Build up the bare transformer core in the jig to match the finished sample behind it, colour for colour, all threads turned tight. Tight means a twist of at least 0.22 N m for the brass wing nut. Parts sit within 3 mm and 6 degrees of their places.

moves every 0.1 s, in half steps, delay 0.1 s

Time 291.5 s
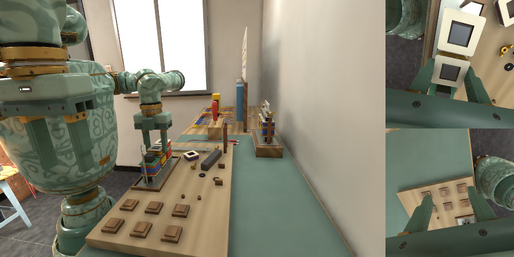C517 R452533309500600500403500524057e384490285 L466564391499600501597501476047e481509461

hold
hold
hold
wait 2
L499496502
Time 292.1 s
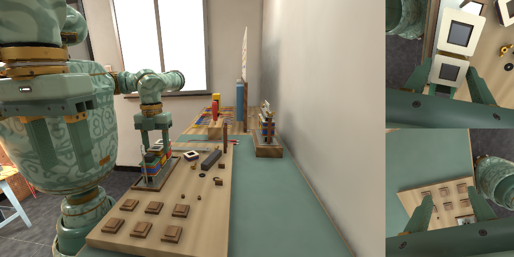C517 R452533309500600500403500524057e384490285 L467564391499600501597501476057e481509461

L499478502
L500458500500502500500
L506436506500506500500
L515424514500516500504
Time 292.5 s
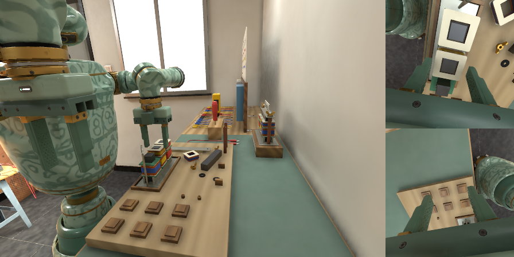C517 R452533309500600500403500524057e384490285 L467558391499600501597501475057e481505461

L540432533501536498500
L565452550500556500500
L578486560500568500500e509536559
L581518562500570500500e507564555
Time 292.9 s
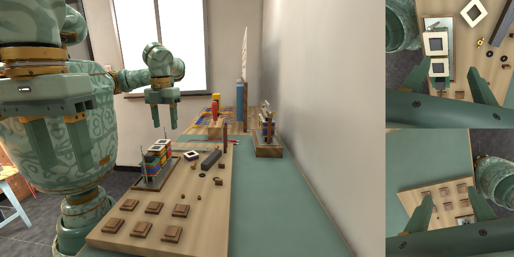C517 R451533309500600500403500524057e384490285 L477545399499600500584501446061e481499469

L574552555501562498500
L560578547499552497503
L541594532499536497500
L526596519501522498500
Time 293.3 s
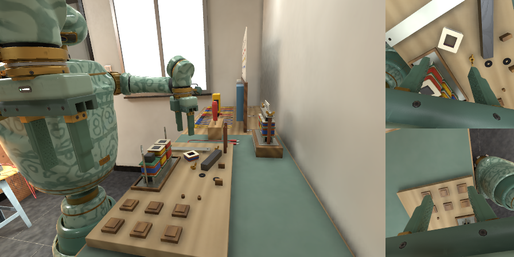C517 R452533309500600500403500524057e384490285 L492558410500600500554500416064e482515479

L509576508
L501550503
L499526502
hold
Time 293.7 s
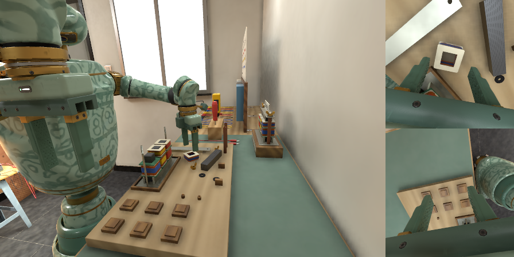C517 R452533309500600500403500524057e384490285 L494572412500600501548501412064e480528481

hold
hold
L501516503500502500500e494522501
L501534506
L499538504
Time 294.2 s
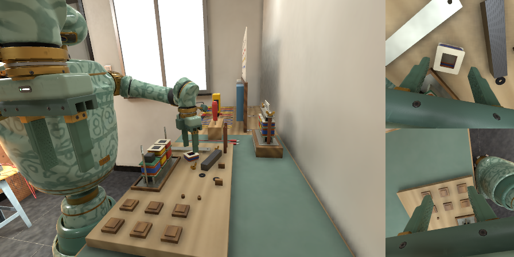C517 R451533309500600500403500524057e384490285 L494574412500600501547500412064e479531481

L499530502
L498522499498500499500
L500514500
L499506502
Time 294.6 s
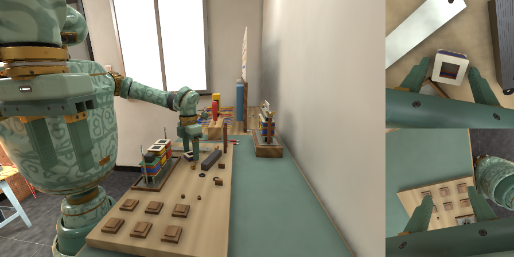C517 R452533309500600500403500524057e384490285 L494581412500600500547500412064e477536481

hold
hold
L500500500500500500479
hold
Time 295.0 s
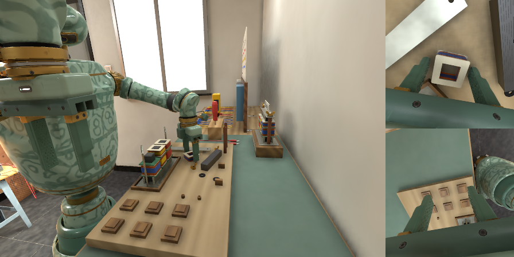C517 R452533309500600500403500524057e384490285 L494582412500600500547500412064e477537482

hold
hold
hold
L499498502500500500495
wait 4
L498498499
L498496499
hold
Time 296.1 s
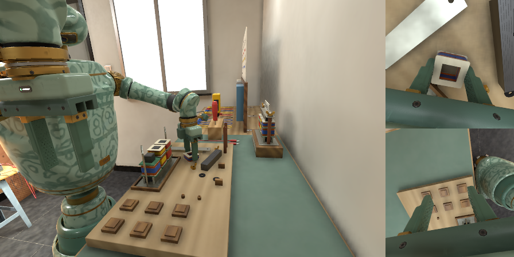C517 R452533309500600500403500524057e384490285 L494582412500600500547500412047e477537482

hold
hold
L499482502
L497464501
L495438497500498500500
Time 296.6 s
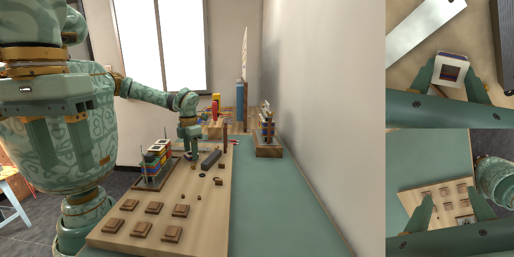C517 R452533309500600500403500524057e384490285 L494579412500600500547500412047e478534482

L489416491500494500500
L478400476500484500500
L463396462502474501500
L448406447501464503500e510412452
